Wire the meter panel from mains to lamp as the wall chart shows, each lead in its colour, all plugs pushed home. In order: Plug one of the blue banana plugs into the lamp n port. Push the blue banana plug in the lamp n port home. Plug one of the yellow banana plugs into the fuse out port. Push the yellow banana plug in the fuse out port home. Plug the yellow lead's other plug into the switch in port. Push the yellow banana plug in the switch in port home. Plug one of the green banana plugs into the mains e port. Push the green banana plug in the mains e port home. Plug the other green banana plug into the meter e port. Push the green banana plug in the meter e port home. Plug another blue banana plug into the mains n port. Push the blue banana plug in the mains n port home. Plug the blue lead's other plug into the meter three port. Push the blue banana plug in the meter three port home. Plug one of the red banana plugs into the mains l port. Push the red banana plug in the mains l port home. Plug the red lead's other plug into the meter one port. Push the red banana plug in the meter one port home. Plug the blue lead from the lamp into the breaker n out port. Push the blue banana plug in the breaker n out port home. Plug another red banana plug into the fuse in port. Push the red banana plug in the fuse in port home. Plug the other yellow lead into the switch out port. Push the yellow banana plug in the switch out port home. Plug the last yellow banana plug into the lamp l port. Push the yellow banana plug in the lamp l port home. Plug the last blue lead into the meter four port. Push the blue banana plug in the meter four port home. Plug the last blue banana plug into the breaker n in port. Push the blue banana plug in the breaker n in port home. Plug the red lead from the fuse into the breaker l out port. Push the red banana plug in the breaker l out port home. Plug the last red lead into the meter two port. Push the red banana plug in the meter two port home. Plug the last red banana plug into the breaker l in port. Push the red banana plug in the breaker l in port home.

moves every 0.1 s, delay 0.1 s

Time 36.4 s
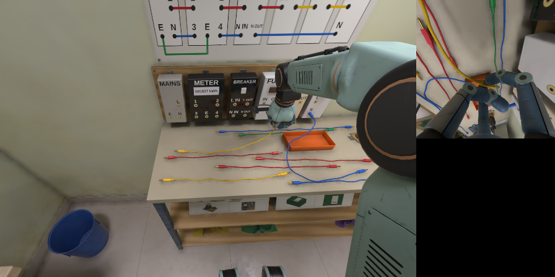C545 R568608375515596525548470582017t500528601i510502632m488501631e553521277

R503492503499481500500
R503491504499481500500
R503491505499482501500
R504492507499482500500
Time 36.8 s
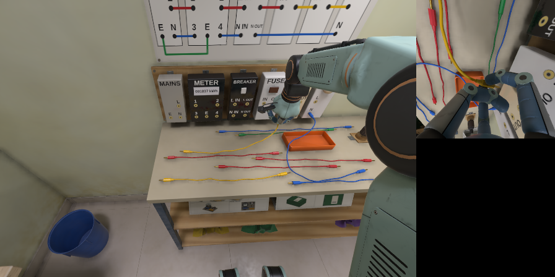C545 R569604377507596527524472593018t500528600i510502632m488501631e555521277

R503493510499481500500
R503493515499482500500
R502494520499484500500
R501496520500490500500
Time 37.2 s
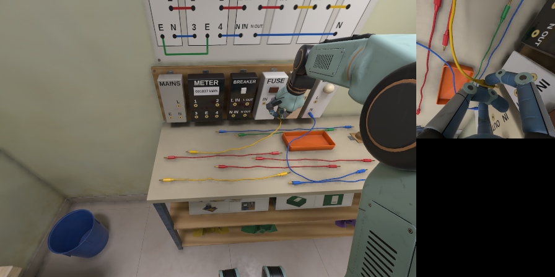C545 R570601384500596526497474596018t500528600i510502632m488501631e557525283

R500499516
R499500508
hold
hold
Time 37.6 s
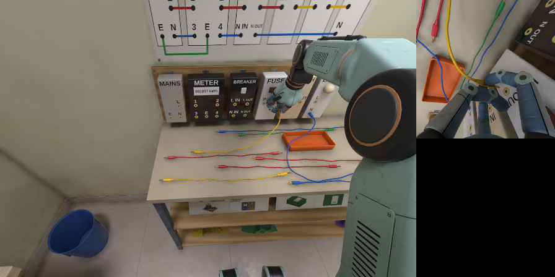C545 R570601388499596527494473596017t500528601i510502632m488501631e557528286

hold
hold
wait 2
R502498503500498500500
R504496506499496500500
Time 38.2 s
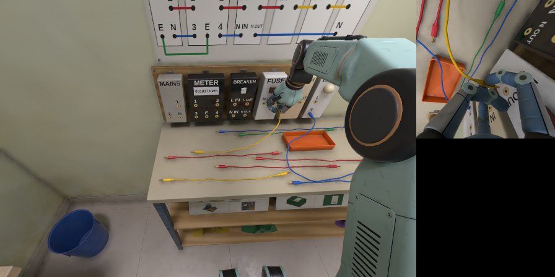C545 R570601388499596527494473596018t500528600i510502632m488501631e557527286

R503497507499497500500
R501499507
R499500505
R499501504
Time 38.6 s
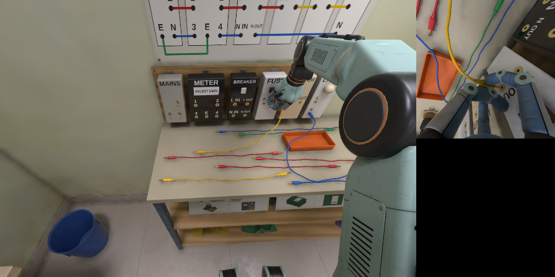C545 R571600391498597526491474596017t500528601i510502632m488501631e558530289

R500500504
R500500503
R500500503
R500500504501500500500
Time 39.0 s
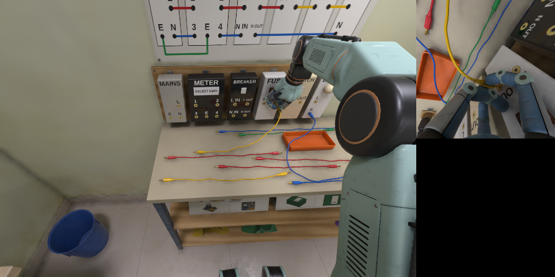C545 R570600392498597526491474596018t500528600i510502632m488501631e558531290

R500500506505500501500
R500500507510501501500
R500499508511502501500
R499500508509501501500
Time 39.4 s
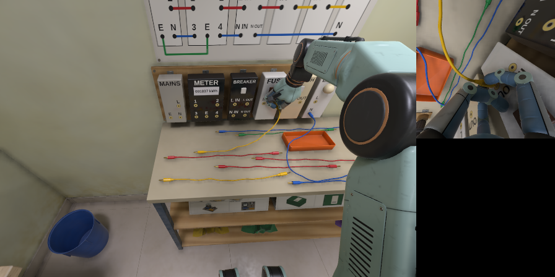C545 R570600395498594535492465593017t500528601i511500631m488499631e558530289

R500500503t500500499
R500499500t500498497
Rt500498497
R500499500t500500499
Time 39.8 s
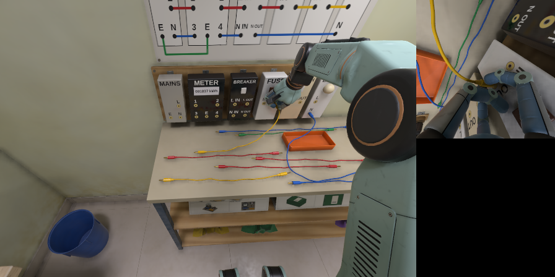C545 R570600396497591540493459591016t500526598i511500631m488499631e558527286

Rt500501501
Rt500502502
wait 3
Rt500500502i512507505m488507505
Rt500499500i512512508m488513508
R500500500i512514508m489516508
